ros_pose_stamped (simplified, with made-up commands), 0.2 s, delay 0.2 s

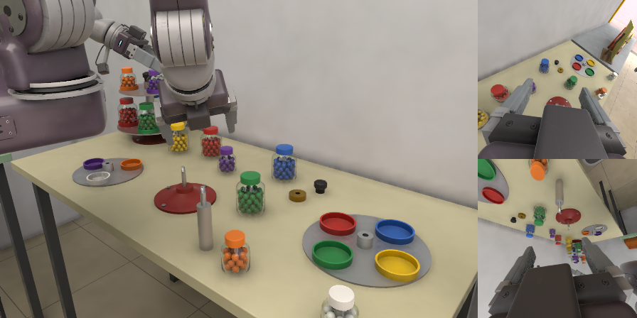R 260 -244 285, 37 57 -73, -90 41 -14, 94. L 377 138 334, 64 -58 -50, -63 -77 9, 94. Base. Camera -46 -817 493, 52 77 -38, 83 -56 -2
right_pose: {position: {x: 0.2602, y: -0.2442, z: 0.2846}, orientation: {x: -0.523, y: 0.770, z: 0.141, w: 0.338}}
right_gripper: {position: 0.0940}
left_pose: {position: {x: 0.3771, y: 0.1376, z: 0.3335}, orientation: {x: 0.822, y: -0.271, z: 0.457, w: 0.205}}
left_gripper: {position: 0.0940}
base: {forward: 0.0000, left: 0.0000, turn_left: 0.000}

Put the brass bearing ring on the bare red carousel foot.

right_pose: {position: {x: 0.2593, y: -0.2441, z: 0.2755}, orientation: {x: -0.523, y: 0.770, z: 0.141, w: 0.338}}
left_pose: {position: {x: 0.3762, y: 0.1377, z: 0.3245}, orientation: {x: 0.822, y: -0.271, z: 0.457, w: 0.205}}
base: {forward: -0.0001, left: 0.0000, turn_left: 0.000}
